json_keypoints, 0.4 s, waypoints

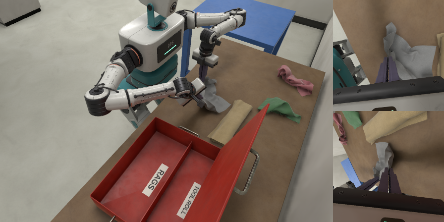R 393 -99 120, 3 65 -76, -42 -68 -60, 3. L 313 73 68, 3 -3 -100, 99 -10 3, 4. Base. Camera 704 -803 904, -38 53 -76, 81 59 1
{"right": {"points": [389.7, -178.0, 210.5, 397.6, -91.5, 126.9, 387.9, -107.4, 112.7]}, "left": {"points": [309.3, 76.9, 187.6, 324.8, 71.8, 68.2, 301.3, 74.1, 67.3]}, "base": [0.0, 0.0, 0.000]}

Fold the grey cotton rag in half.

{"right": {"points": [387.5, -183.5, 211.5, 392.2, -101.2, 123.7, 388.9, -118.1, 110.3]}, "left": {"points": [293.6, 76.7, 171.3, 303.9, 75.4, 51.3, 284.1, 78.2, 51.3]}, "base": [0.2, 0.0, 0.000]}
